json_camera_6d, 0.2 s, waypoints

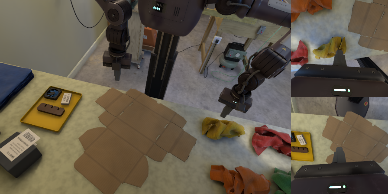R -126 -87 777, -12 66 74, 99 11 6, 0. L 342 75 759, -13 66 74, -87 -43 24, 0. Base. Camera 741, 12 -66 -74
{"right": {"position": [-0.126, -0.087, 0.777], "rotation": [0.043, -0.744, 0.667, 0.992, 0.113, 0.063], "gripper": 0.000}, "left": {"position": [0.342, 0.075, 0.759], "rotation": [-0.473, 0.615, -0.631, -0.872, -0.429, 0.235], "gripper": 0.000}, "base": [0.000, 0.000, 0.000]}

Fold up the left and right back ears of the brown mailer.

{"right": {"position": [-0.133, -0.079, 0.781], "rotation": [0.289, -0.688, 0.666, 0.950, 0.294, -0.108], "gripper": 0.000}, "left": {"position": [0.327, 0.086, 0.758], "rotation": [-0.481, 0.612, -0.628, -0.868, -0.436, 0.240], "gripper": 0.001}, "base": [0.000, 0.000, 0.001]}
